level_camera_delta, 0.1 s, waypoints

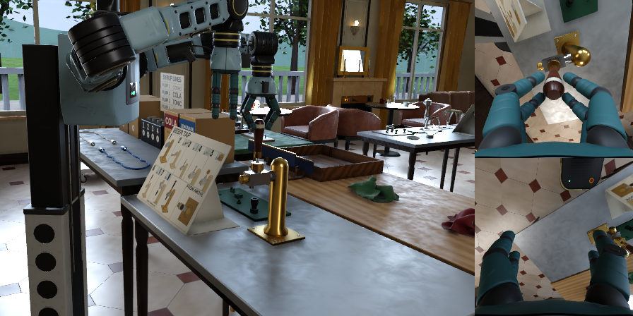R -24 124 1046, 0 100 0, -3 0 100, 112, tips 19 -66 131, 19 66 131, -19 66 131, -19 -66 131. L 69 197 1330, 0 100 0, 97 0 25, 26, tips 19 21 131, 19 -21 131, -19 -21 131, -19 21 131. Base. Camera 544, 1 22 98, 100 -4 0

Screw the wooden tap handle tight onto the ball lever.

R500500500500500500500 L500500500500427500488t500495500i500506500m500505500r500495500 B500500500
